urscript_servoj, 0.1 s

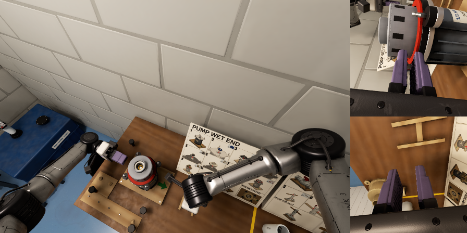R joints 72 25 -115 124 58 -75 42, 300 -66 200, -1 -1 -100, 91 -41 -1, 22. L joints 39 36 -62 56 140 -95 -28, 460 222 186, -43 -90 -10, 6 8 -99, 9. Torso joints 520. Base. Camera 230 -1 877, 54 -1 -84, -2 -100 0
servoj([1.2578, 0.4351, -2.0045, 2.1694, 1.0129, -1.3005, 0.7309]) # right
rq_move(194) # right
servoj([0.6837, 0.6331, -1.0831, 0.9753, 2.4507, -1.6606, -0.4875]) # left
rq_move(231) # left
set_torso([0.520])
set_base([0.000, 0.000, 0.0000])

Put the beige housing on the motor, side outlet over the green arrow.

servoj([1.1873, 0.4793, -2.0542, 2.2632, 0.9154, -1.3513, 0.8620]) # right
rq_move(86) # right
servoj([0.7356, 0.6671, -1.0932, 1.0045, 2.3432, -1.6104, -0.5212]) # left
rq_move(230) # left
set_base([0.000, 0.000, -0.0001])
